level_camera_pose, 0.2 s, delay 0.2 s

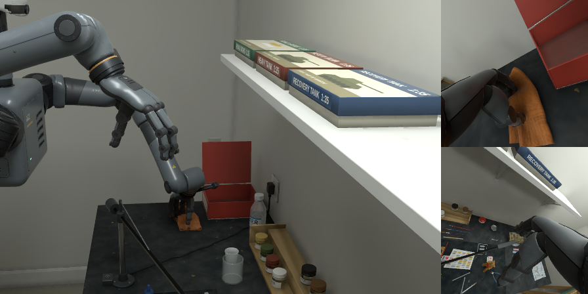R -137 283 872, -1 100 -1, 95 0 -32, 96, tips 17 -13 122, 29 106 123, 6 107 125, -18 107 121. L -109 800 1626, 0 100 1, 47 1 -88, 51, tips 16 -14 123, 27 -83 125, 6 -80 124, -15 -78 121. Base. Camera 822, 1 31 95, 100 -3 0
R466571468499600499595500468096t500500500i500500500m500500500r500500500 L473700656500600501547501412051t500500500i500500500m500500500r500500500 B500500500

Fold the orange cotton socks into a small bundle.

L473701656500600500547500411028t500495500i500506500m500507500r501509500
